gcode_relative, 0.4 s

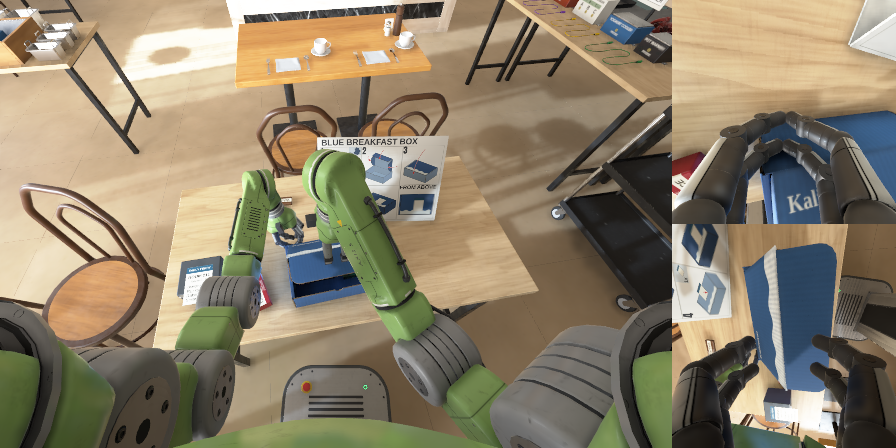R 414 9 282, 14 2 -99, -98 -17 -14, 62, tips 18 -39 147, 18 39 146, -18 39 146, -18 -39 147. L 537 138 62, -10 -24 -96, 20 -95 22, 0, tips 19 8 146, 18 -5 146, -18 -8 146, -18 5 146. Base. Head 0 57. Camera 103 1 831, 54 0 -84, 0 -100 0

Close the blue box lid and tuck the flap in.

T1 G91 G1 X-2.0 Y-5.9 Z-40.5 A0.0 B0.1 C2.0 S62.7
